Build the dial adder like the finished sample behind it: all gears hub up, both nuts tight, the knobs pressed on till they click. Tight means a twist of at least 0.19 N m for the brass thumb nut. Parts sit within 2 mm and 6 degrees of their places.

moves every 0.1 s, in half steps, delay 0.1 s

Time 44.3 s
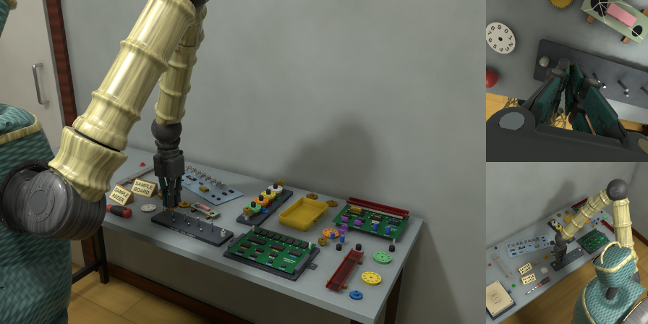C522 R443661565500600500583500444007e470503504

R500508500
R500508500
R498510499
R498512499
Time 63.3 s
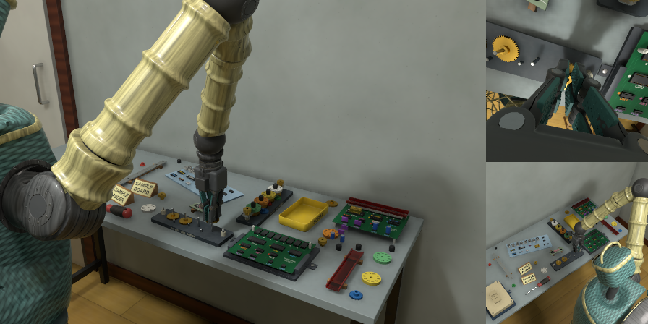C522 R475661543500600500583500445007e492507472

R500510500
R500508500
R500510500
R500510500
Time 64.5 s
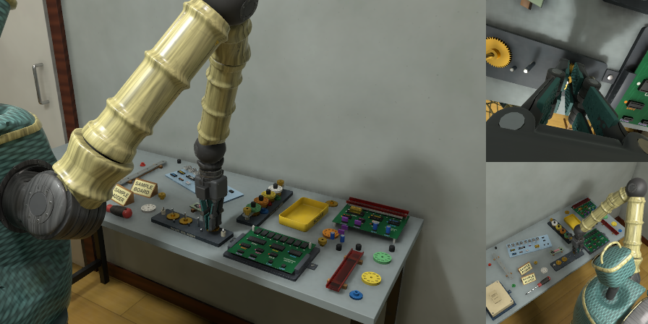C522 R475668543500600500583500445007e492509480

R500510500
R500510500
R500510500e504506508
R500506500
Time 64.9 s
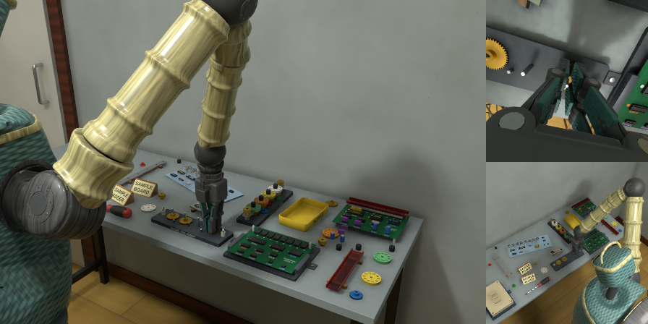C522 R475670543500600500583500445007e492510482

R500504500
hold
hold
R500500500
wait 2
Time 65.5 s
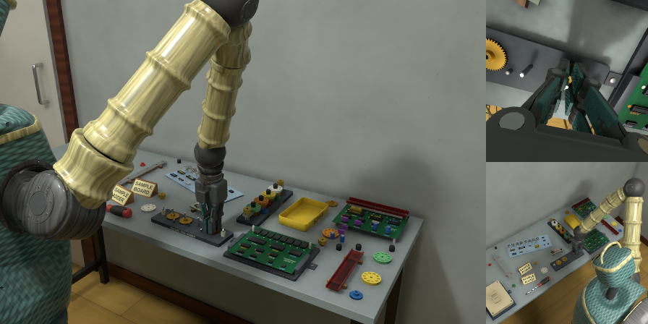C522 R475670543500600500583500445007e492510482

hold
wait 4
R500500500500500500510
R500500500500500500504
R500496500
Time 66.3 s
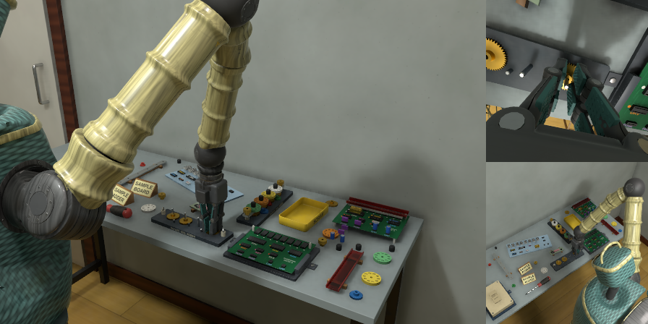C522 R475670543500600500583500445017e492510482

R498488499
R498476499
R498462499
R506454502500500500533
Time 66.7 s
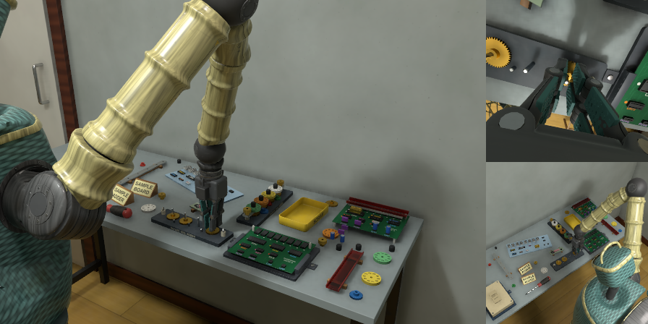C522 R475667543500600500583500445011e492509479

R529450515e519504443
R553456529e532518450
R575474539e537528471
R588488546e538534491
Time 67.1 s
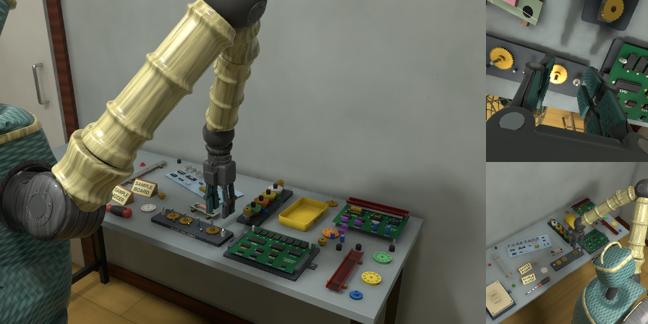C522 R484657547500600501583500445044e495509468

R591496547e538538501
R592500545e535538509
R592500545e531538514
R590500545e528536517
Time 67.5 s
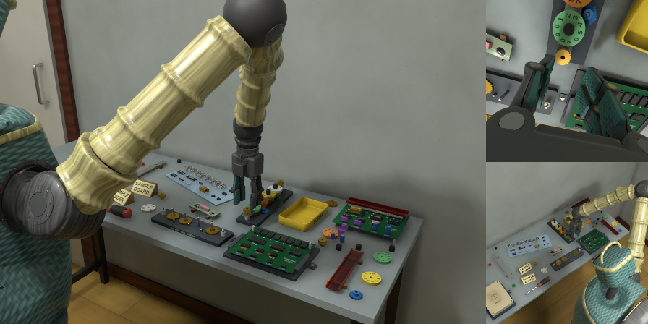C522 R504656557499600500583501445044e504518467

R589500546499502497500e528538521
R591500547
R592502545501500498500
R589500546
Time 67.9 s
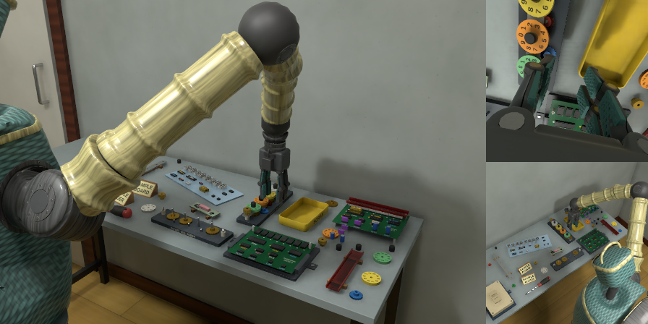C522 R524656568499600499583500444044e511526471

R589500546e523540530
R589500546e523542530
R590500545e519542535
R590500545e517542541
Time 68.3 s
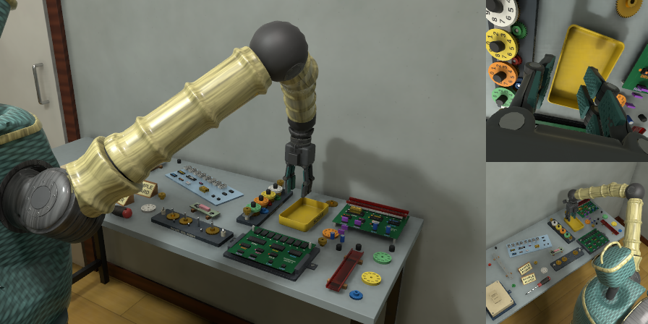C522 R544656578499600499583500444044e516535477

R589500546e515544544
R588502546e512546547
R575508539e511546545
R558512533
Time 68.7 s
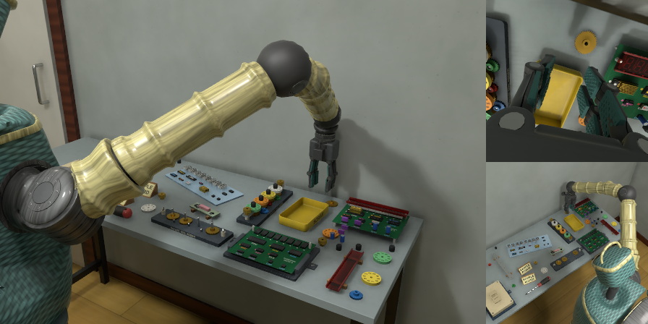C522 R564656588499600499583501444044e519546487

R537516522
R517516511
R505508504
hold
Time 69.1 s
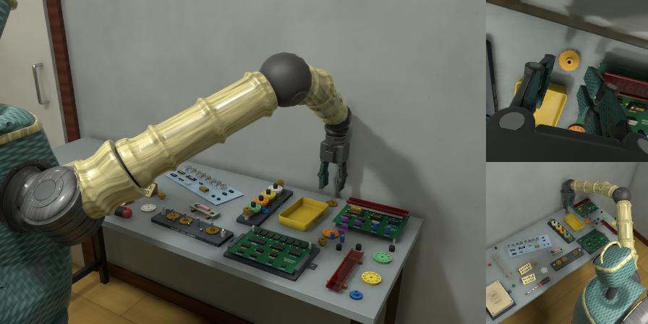C522 R571660592499600500583501444044e521553494

hold
hold
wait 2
R497498501
hold
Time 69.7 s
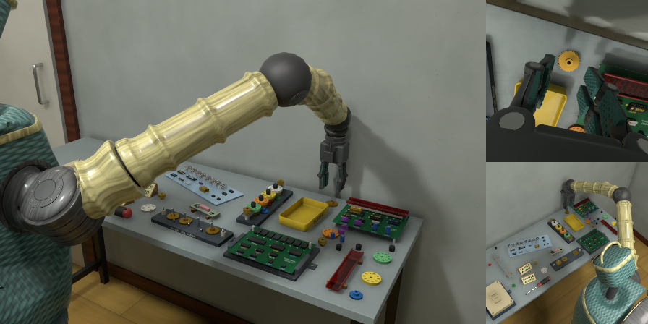C522 R571660592500600500583500445044e521553494

hold
R500502500500500500481
R502518501
R503538503
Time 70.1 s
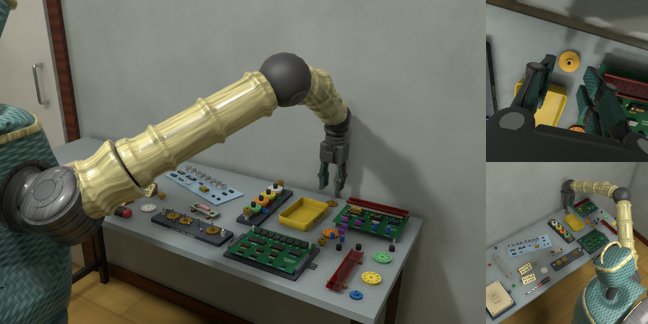C522 R571661592500600500583500445034e521553494

R504546506
R504542506
R501534503
R500526500
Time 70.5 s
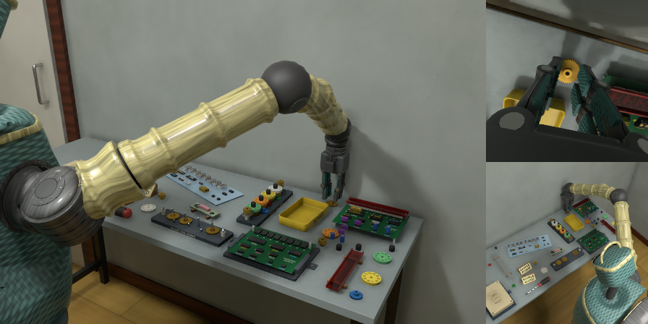C522 R572670593499600500583500445025e522558497

R498518499e504512500
R498510499e503506499
Re503504499
hold
